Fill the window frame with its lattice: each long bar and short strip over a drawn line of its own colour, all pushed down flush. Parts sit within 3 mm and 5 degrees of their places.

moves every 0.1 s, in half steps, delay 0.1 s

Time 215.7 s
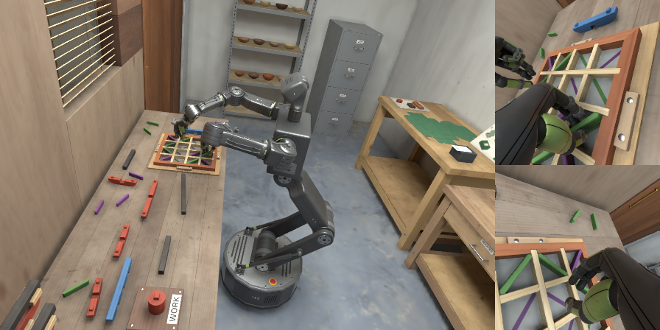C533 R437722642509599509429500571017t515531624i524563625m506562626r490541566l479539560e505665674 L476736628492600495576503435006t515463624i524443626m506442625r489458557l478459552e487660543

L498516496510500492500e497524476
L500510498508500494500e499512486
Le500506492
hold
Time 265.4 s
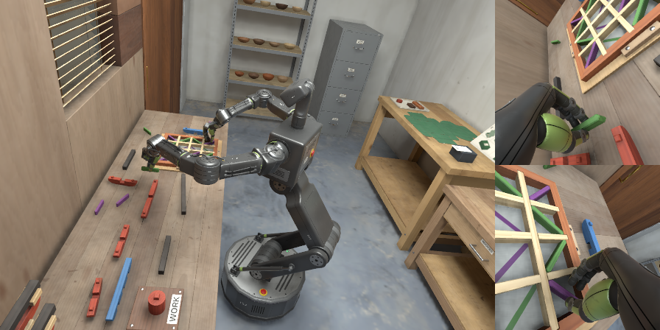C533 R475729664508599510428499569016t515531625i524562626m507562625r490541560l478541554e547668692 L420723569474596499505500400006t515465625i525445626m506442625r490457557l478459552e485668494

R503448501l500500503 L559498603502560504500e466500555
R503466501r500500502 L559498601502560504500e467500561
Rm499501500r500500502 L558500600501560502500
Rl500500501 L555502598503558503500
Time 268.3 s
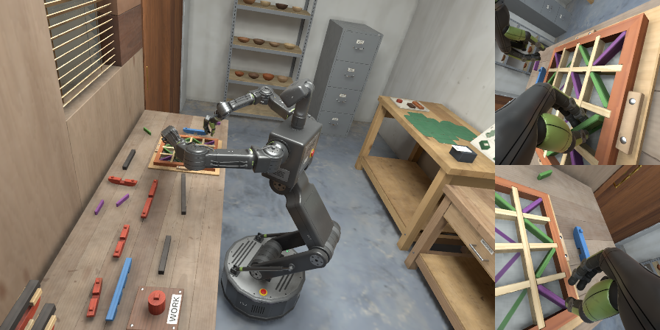C533 R475722664508599510428499569016t515531625i524562626m506563625r490541566l479539559e548664692 L441733608477595519440501420006t514464625i525445626m506442625r490457557l478459552e473674519

L500512500494500496500
L499514503491500493500
L499518503490500491500
L499518503492500490500
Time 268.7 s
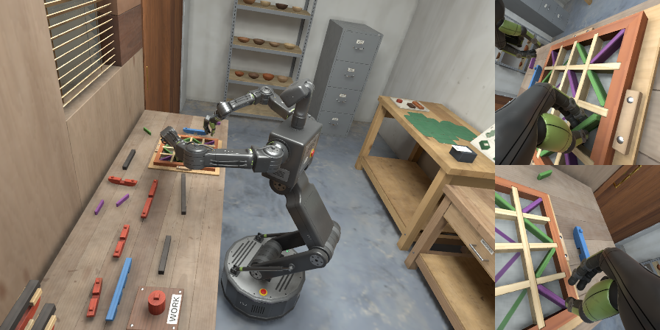C533 R475722664508599510428499569016t515531625i524562626m506563625r490541566l479539559e548664692 L440737608481597514440500420006t515464625i525445626m506442625r490457557l478459552e472675523

L501510502493500494500e496502523
Le498496512
hold
hold
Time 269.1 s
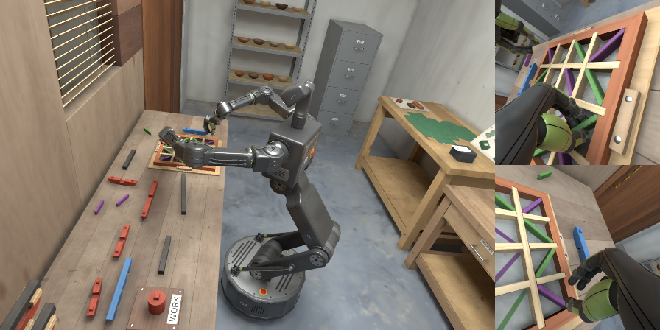C533 R475722664508599510428499569016t515531625i524562626m506563625r490541566l479539559e548664692 L440738608484598511440499420006t515465625i525445626m506443625r490457557l478459552e472675525

R508498536499506503500t500498500i499502500m500502500 L502500499500500500500t502493498i498505498m500501500
R516500576497516503500 Lt501498499i499502499
R523500603497522503500i500502500e546500538 L503494501t500501500i500499500m500499500
R524500613497524503500 L503486501t500503500i500497500m500497500
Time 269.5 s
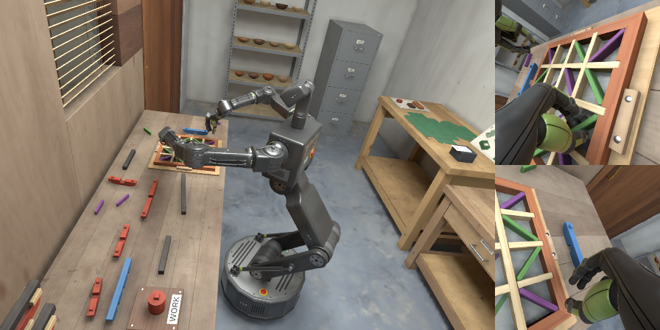C533 R478722681507599507437499578020t515529625i524564626m506565625r490541566l479539559e554665698 L440738608484598511440499420009t515466625i524443626m506442625r490457557l478459552e472675525

R524498618497524503500 L502474499t500505500i500495500m500495500
R525500619497524503500 L501464497500498500500t500505499i500492499m500493499r500502503l500500502
R525500619498524505500e545506527 L496448491500494500500t500502500i500495500m500498500r500502504l500500503
R526500617498526505500 L491440478499488498500r500501503l500501504
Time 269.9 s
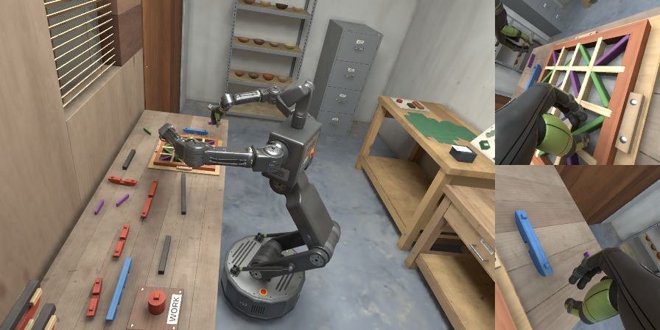C533 R482723703506600503450500587020t515529625i524565626m506565625r490541566l479539559e565667705 L440731607484598511442500418019t515470625i524437626m506436625r490459560l478459554e472672524

R525498615498526505500 L476450447498472496500t500499500i499500500r500500502e511470459
R525500615498524505500 L460468417497456497500i499501499r500500502l501502504e519476436
R523500609500522504500 L449484402498446496500r500500502e524488427
R521502604500522504500 L447494396498442494500t500502500i500498500m500498500r500500502l501501503e526498431
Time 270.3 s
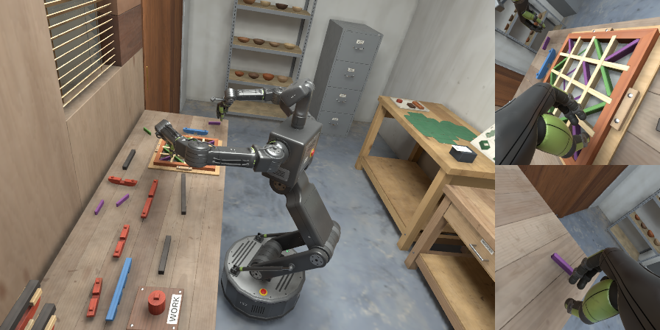C533 R487723728503600501467500594020t515529625i524565626m506565625r490541566l479539559e572668708 L432723592484599505468500405017t515469625i523437625m506437625r490459563l479461558e476667511

R518510586500520504500 L449498396498444494500r500500502e528498437
R516514565500514504500 L447498396500444494500r500500502e528494446
R510510535501508502500 L447498396500442494500r500500502
L447498396500442496500
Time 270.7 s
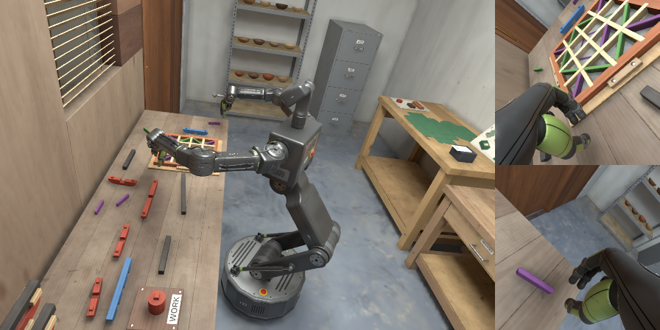C533 R490726743500600499477501597020t515529625i524565626m506565625r490541566l479539559e573670709 L420724569489599499511500401021t515471625i524435625m506435625r490459565l479461560e483667498

L449498396500444496500
L448498394500444496500
L447496396502444495500e517498478
L448496398502444495500
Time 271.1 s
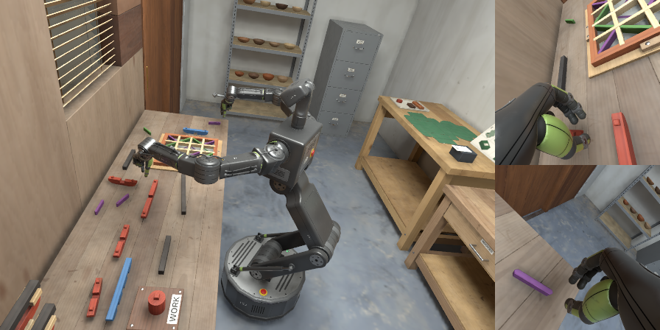C533 R490725742500600500477500597020t515529625i524565626m506565625r490541566l479539559e572670709 L409724546494600497551500414021t515471625i524435625m506435625r490459566l479461560e487668490

L447496396503442497500
L449498396503442497500
L450498397503444497500
L452500403504448498500e493496509
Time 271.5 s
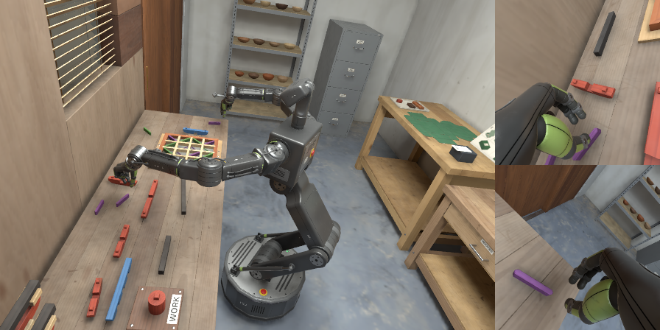C533 R490725742500600500477500597020t515529625i524565626m506565625r490541566l479539559e572670709 L396724520499600499585500447021t515471625i524435625m506435625r490459566l479461560e489669489

L461506421502456499500
L470510441500466500500
L485508469500482500500
L496502491
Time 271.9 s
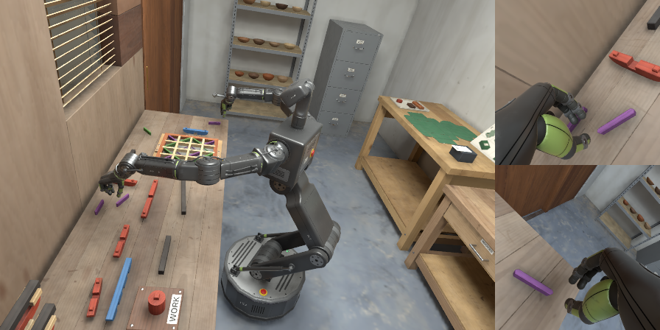C533 R490726742500600500477500597020t515529625i524565626m506565625r490541566l479539559e572670709 L391726509500600500594500466021t515471625i524435625m506435625r490459566l479461560e487669491

hold
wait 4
L505496502
hold
hold
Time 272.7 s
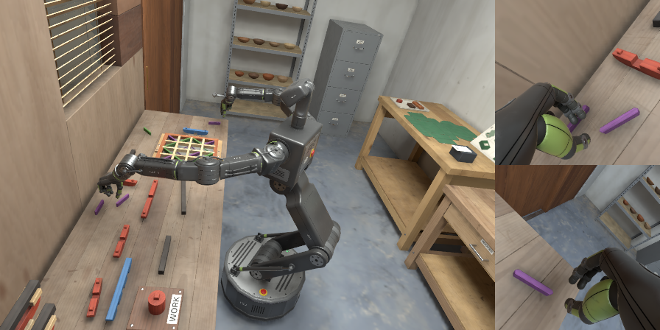C533 R490725742500600500477500597020t515529625i524565626m506565625r490541566l479539559e572670709 L391726510500600500594500466021t515471625i524435625m506435625r490459566l479461560e487669491

hold
R475502497 L512500525
R449508491 L520506548
R441522487 L520522554
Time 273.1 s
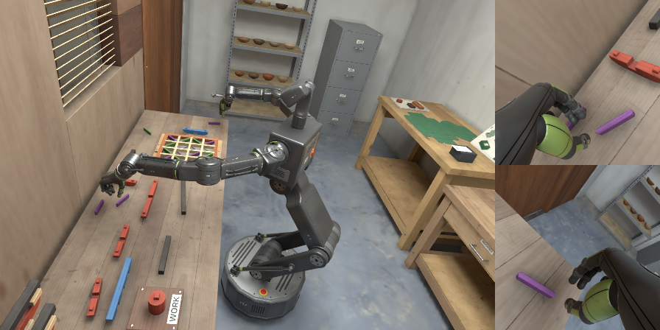C533 R482727741500600500477500597020t515529625i524565626m506565625r490541566l479539559e566671706 L393727516500600500594500466021t515471625i524435625m506435625r490459566l479461560e488668490

R449536491500502500500 L518536544500498500500
R467546494 L515544526
R488548496 L509544511
R503542501 L505536502
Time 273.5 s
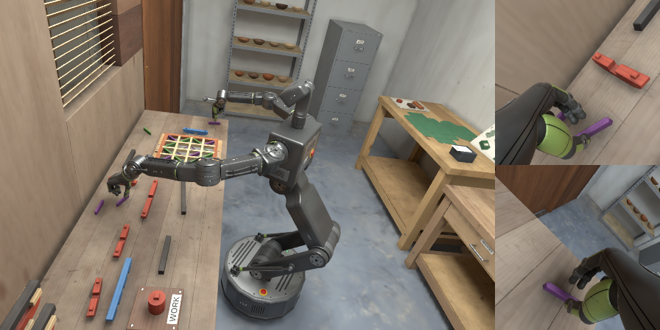C533 R476737740501600500478500598020t515529625i524565626m506565625r490541566l479539559e557677701 L395738521500600500594500467021t515471625i524435625m506435625r490459566l479461560e488670490

R504530500t500507500i500494500m500495500 L504526500t500493500i500505500m500505500
R503518501 L503516501
R502508499t500506500i500494500m500495500 L503506501t500493500i500506500m500506500
Rt500506500i500494500m500495500 Lt500494500i500506500m500506500
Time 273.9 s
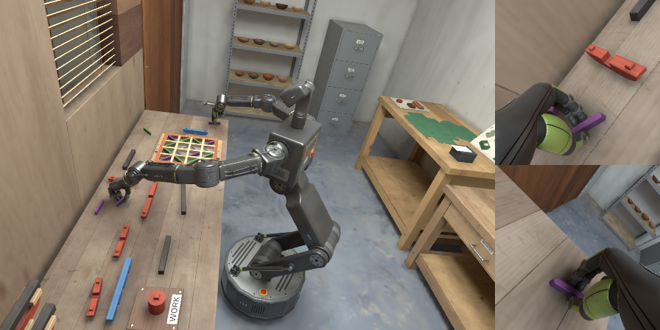C533 R476741740500600500478500598009t515535625i524559626m506560625r490541566l479539559e557680701 L395741521500600500594500467010t515465625i524440626m506440626r490459566l479461560e487672491

Rt500506500i500494500m500495500 Lt500494500i500506500m500506500
Rt500503499i499497499m500499500 Lt500497499i500502499m500502499
R503500501t501507497i499496498m500498498r500500499l500500499 Lt501492497i499503499m500503498r500500498l500500499
Rt501510496m500497498r500500497l500500497 Lt501490496i499503498r500500497l500500497
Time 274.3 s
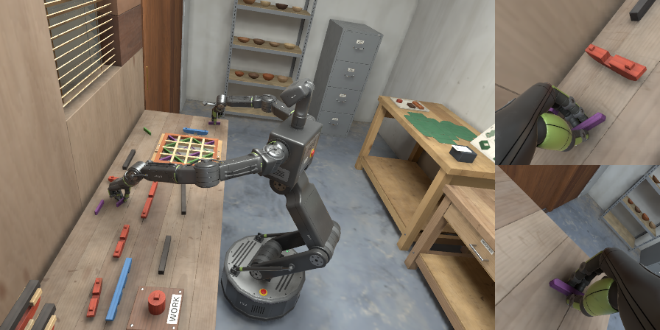C533 R476741740500600500478500598006t514536625i524557626m506558626r490541565l479539559e557680701 L395741521500600500594500467007t515464625i524442626m507442626r490459566l479461560e487672490

Lt501489497i499505499m500505498
R503496501r500500497l501500497 L503494503r500500497l501500497
R504488500i499495498r500500497 L503488503i499506498r500500497
R503464501l500501498e498476501 L503464501r500500497l501499498
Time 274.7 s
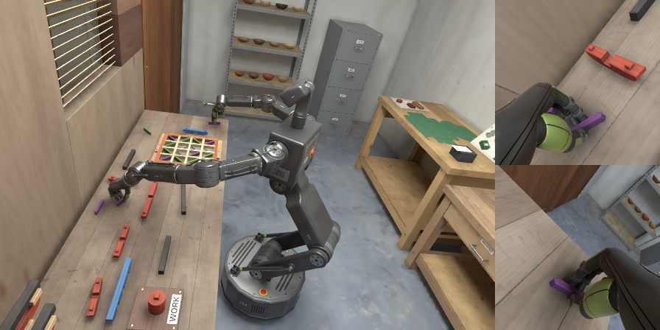C533 R476740740501600500478500598006t515537624i524557626m506559625r490541561l479539556e557679701 L395740521500600500594500467006t515463625i524443626m507442626r490460562l479461556e487672490

R501442497r500500497l500501498 L503440503i499505498r500500497l500500498
R494426481500496500500 L511426517500496500500
R488430460500492500500 L522428538500492500500r500499498l500499498
R476450430501488497500t502508498r499501499l500501499 L536448567500484500500
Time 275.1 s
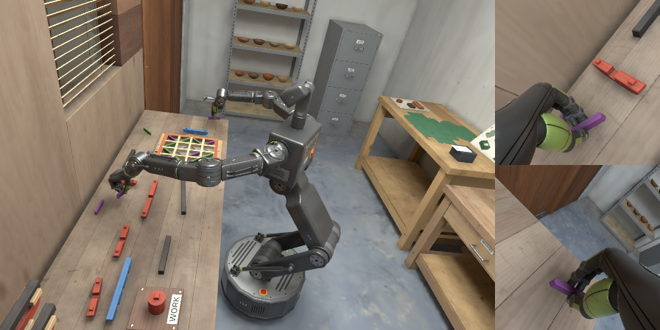C533 R474725734501600500474500597006t515537625i525557625m506559625r490541559l479540553e557672701 L398725527500600500596500471006t515463625i524443626m507442626r490459559l479460553e489668488

R465474404501484497500 L548470591498478501500e496486506
R457490390501480497500 L552484606498476501500r499499499l500499499
R458496385500478496500r500501499l500500499 L553492610500474500500
R459500383500478496500e454496462 L557494613502474499500
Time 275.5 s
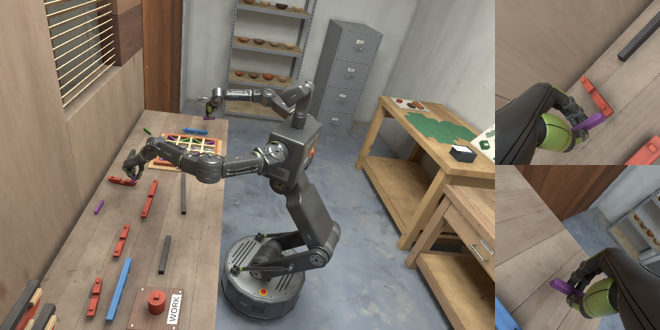C533 R466723713503600502462500592006t515537625i525557625m506559625r490542558l478541553e551670696 L407723546499600499599500486006t515463625i524443626m507442626r490458558l479459552e487664491

R460498385501480497500e455494458 L556494607502474499500
R459498383501480497500e452494451 L548494593500478500500
R458498385501478497500e450498445 L537496569500482500500
R458496385501478497500e452502442 L521498537
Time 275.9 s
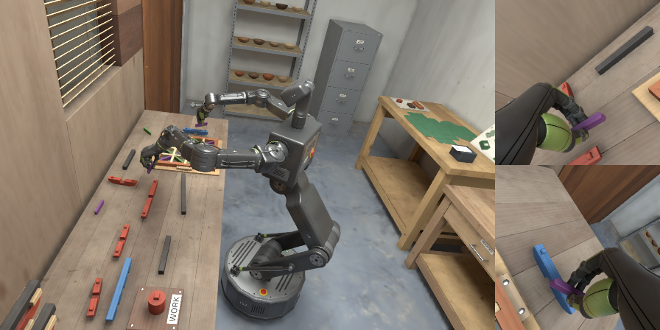C533 R456723688505600503448500585006t515537625i525557625m506559625r490542557l478541552e541668686 L417722566499600500600501502006t515463625i524443626m507442626r490458557l478459552e482660502

R459496383501478497500e452504435 L509498511
R460498385502480499500e451500427
R460500385502480499500
R461502393502480499500
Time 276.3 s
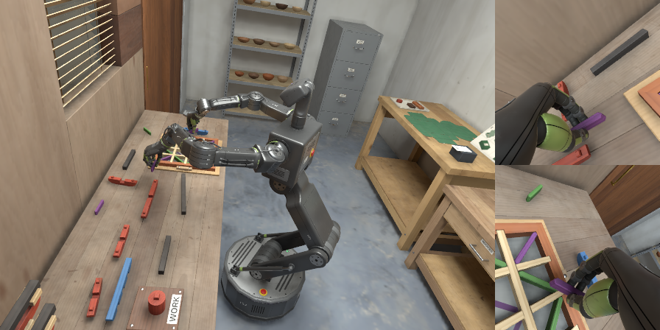C533 R445723660506600506434500575006t515537625i525557625m506559625r490542557l478541552e531669671 L417722567500600500600500503006t515463625i524443626m507442626r490458557l478459552e481660503

R465510404502482499500e465538424
R475524428502486499500e473552438
R485536452500490500500
R495524478
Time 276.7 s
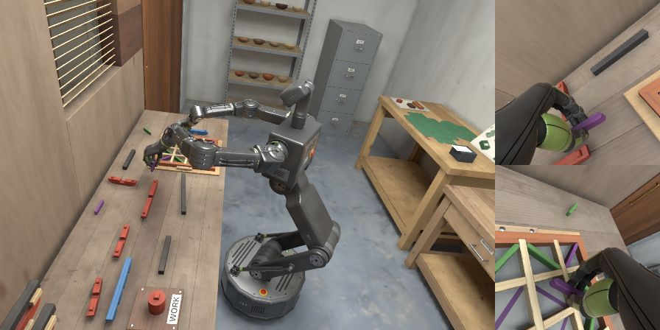C533 R440729646507599508427500568006t515537625i525557625m506559625r490542557l478541552e526677658 L417722567500600500600500503006t515463625i524443626m507442626r490458557l478459552e481660503

hold
R503496501
R503496501500500500500
Lt502490497m499506498
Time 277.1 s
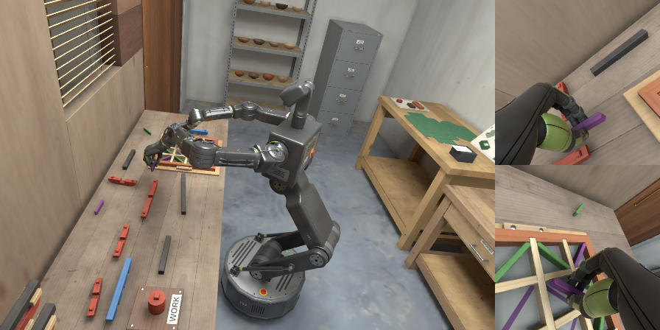C533 R440730645507599508427500568006t515537625i525557625m506559625r490542557l478541552e526677657 L417722568500600500600500503006t515463625i524443626m507442626r490458557l478459552e481660503

hold
hold
R505502502500506500500
R505506502502510499500
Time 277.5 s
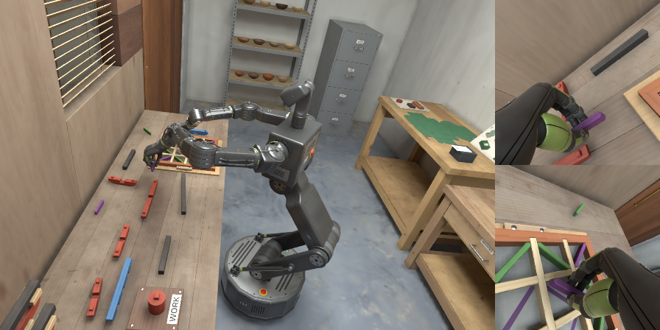C533 R440730646507599508428500570006t515537625i525557625m506559625r490542557l478541552e525677657 L417722567500600500600500503006t515463625i524443626m506443626r490458557l478459552e481660503

R504510500502508499500
R502512499
R499510498
R498506494
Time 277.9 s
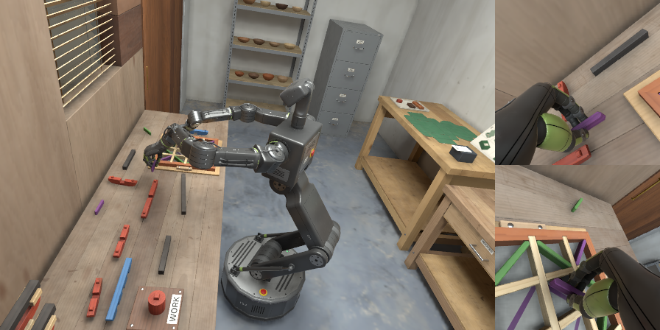C533 R439733645508599508431500572006t515537625i525557625m506559625r490542557l478541552e525679654 L417722567500600500600500503006t515463625i524443626m506443626r490458557l478459552e481660503

R500504496
R504508498499500503500
R505512502496500506500
R506514504492500507500
